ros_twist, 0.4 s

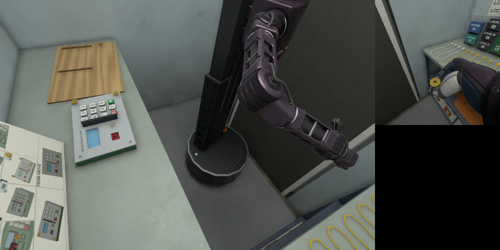R 504 -191 973, -14 59 -79, 97 23 -1, 10, tips 13 24 104, 13 56 105, 6 37 54, -9 36 48, -18 35 44. Base. Camera 329 -833 1501, -41 50 -77, 71 70 7

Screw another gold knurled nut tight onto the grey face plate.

twist: {linear: {x: -0.001, y: 0.001, z: 0.023}, angular: {x: 0.00, y: 0.00, z: 0.00}}
gripper: {position: 0.000}
thumb: {thumb_x: 0.000, thumb_y: 0.000, thumb_z: 0.000}
index: {index_x: 0.000, index_y: 0.000, index_z: 0.000}
middle: {middle_x: 0.000, middle_y: 0.000, middle_z: 0.000}
ring: {ring_x: 0.000, ring_y: 0.000, ring_z: 0.000}
little: {little_x: 0.000, little_y: 0.000, little_z: 0.000}
cmd_vel: {linear: {x: 0.000, y: 0.000}, angular: {z: 0.000}}
